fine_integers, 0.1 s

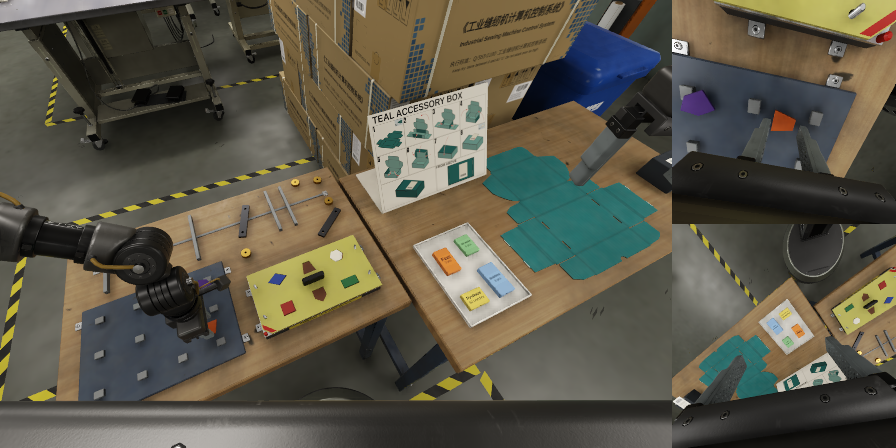R 383 -362 484, 0 0 -100, 0 100 0, 110. L 337 308 30, 0 1 -100, -92 -39 0, 38. Base. Head 0 54. Camera 123 0 743, 58 0 -81, 0 -100 0
38320,-36232,48423,14,31413,-5,11000,33657,30822,3011,-26176,17289,39,3761,0,0,0,-13,9494

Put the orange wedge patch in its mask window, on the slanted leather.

38334,-36256,48416,12,31410,-8,11000,33672,30727,1400,-26238,17313,28,3761,5,0,1,-16,9493
